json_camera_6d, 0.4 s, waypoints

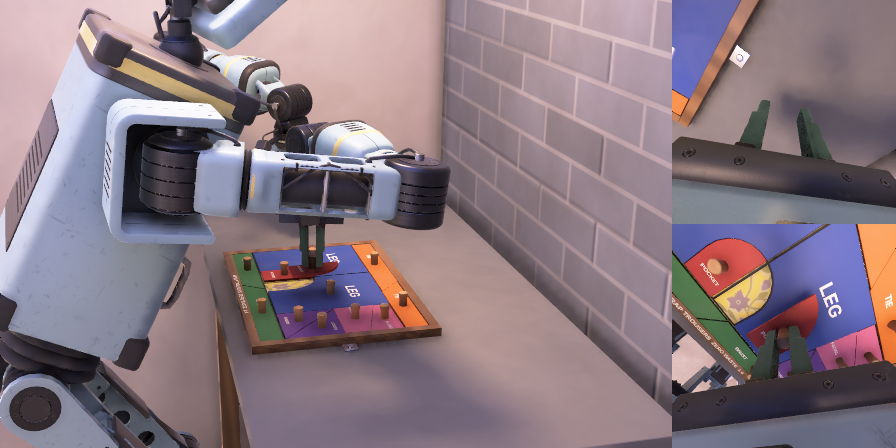R -42 61 1710, -1 95 32, 100 2 -5, 14. L -92 -48 2022, 0 94 33, -63 -26 74, 34. Base. Camera 696, 0 -95 -33
{"right": {"position": [-0.042, 0.061, 1.710], "rotation": [0.055, -0.322, 0.945, 0.998, 0.023, -0.050], "gripper": 0.014}, "left": {"position": [-0.092, -0.048, 2.022], "rotation": [-0.780, 0.212, -0.588, -0.625, -0.257, 0.737], "gripper": 0.034}, "base": [0.000, 0.000, 0.000]}

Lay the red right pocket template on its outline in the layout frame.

{"right": {"position": [-0.088, 0.069, 1.756], "rotation": [0.108, -0.326, 0.939, 0.994, 0.043, -0.100], "gripper": 0.000}, "left": {"position": [-0.093, -0.048, 2.022], "rotation": [-0.783, 0.203, -0.588, -0.622, -0.257, 0.739], "gripper": 0.034}, "base": [0.000, 0.000, 0.000]}
